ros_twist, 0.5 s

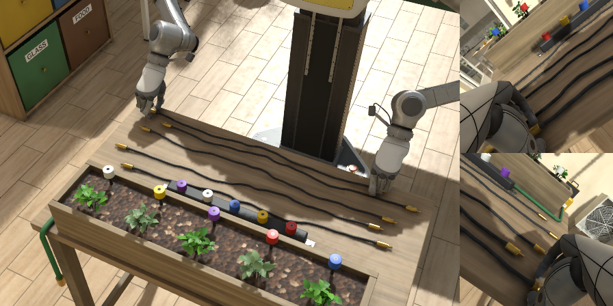R 460 -352 4, 3 -1 -100, 100 1 3, 11, tips 16 31 122, 18 70 124, 7 47 80, -11 43 71. L 455 326 6, 3 2 -100, -100 0 -3, 12, tips 16 -31 122, 18 -71 123, 7 -47 81, -11 -43 72. Base. Camera 1452 369 1097, -62 -29 -72, -43 90 1

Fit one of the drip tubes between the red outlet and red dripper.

right_twist: {linear: {x: -0.001, y: 0.000, z: -0.001}, angular: {x: 0.00, y: 0.00, z: 0.00}}
right_gripper: {position: 0.011}
right_thumb: {thumb_x: 0.000, thumb_y: 0.000, thumb_z: 0.000}
right_index: {index_x: 0.000, index_y: 0.000, index_z: 0.000}
right_middle: {middle_x: 0.000, middle_y: 0.000, middle_z: 0.000}
right_ring: {ring_x: 0.000, ring_y: 0.000, ring_z: 0.000}
left_twist: {linear: {x: 0.000, y: 0.001, z: -0.001}, angular: {x: 0.00, y: 0.00, z: 0.00}}
left_gripper: {position: 0.012}
left_thumb: {thumb_x: 0.000, thumb_y: 0.000, thumb_z: 0.000}
left_index: {index_x: 0.000, index_y: 0.002, index_z: 0.002}
left_middle: {middle_x: 0.000, middle_y: 0.000, middle_z: 0.000}
left_ring: {ring_x: 0.000, ring_y: 0.000, ring_z: 0.000}
cmd_vel: {linear: {x: 0.000, y: 0.000}, angular: {z: 0.000}}
